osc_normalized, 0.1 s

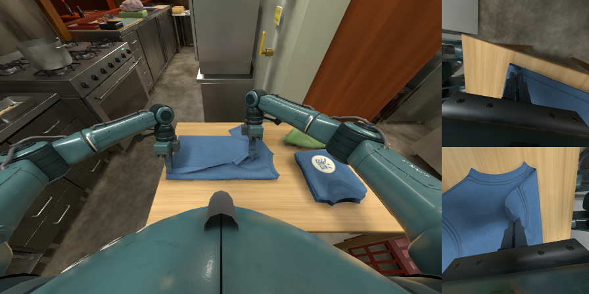R 486 -123 854, -43 -1 -90, -90 0 43, 3. L 420 196 836, -42 1 -91, 91 0 -42, 4. Base. Head 0 49. Camera 108 0 1318, 66 0 -75, 0 -100 0

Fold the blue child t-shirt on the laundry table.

[-0.025, 0.000, 0.028, 0.000, 0.000, 0.000, 0.99, -0.014, 0.001, 0.008, 0.000, 0.000, 0.000, 0.89, 0.000, 0.000, 0.000, 0.000, 0.000]
